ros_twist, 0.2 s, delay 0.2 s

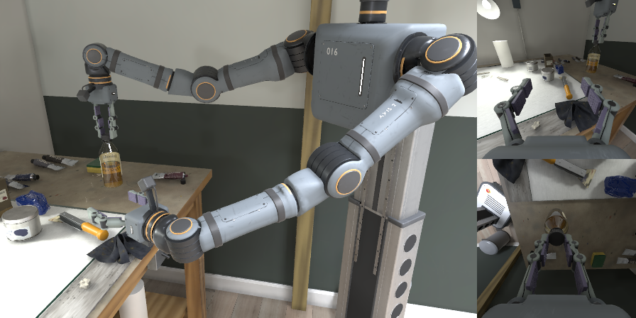R 585 -520 1158, 0 1 -100, 67 -74 0, 28. L 670 -141 1102, 34 -94 0, -94 -34 0, 90. Camera 812 612 1484, -49 -79 -36, -85 53 0

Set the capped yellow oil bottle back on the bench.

right_twist: {linear: {x: -0.078, y: -0.087, z: -0.076}, angular: {x: -0.01, y: 0.00, z: -0.05}}
right_gripper: {position: 0.000}
left_twist: {linear: {x: 0.000, y: 0.000, z: 0.000}, angular: {x: 0.00, y: 0.00, z: 0.00}}
left_gripper: {position: 0.090}
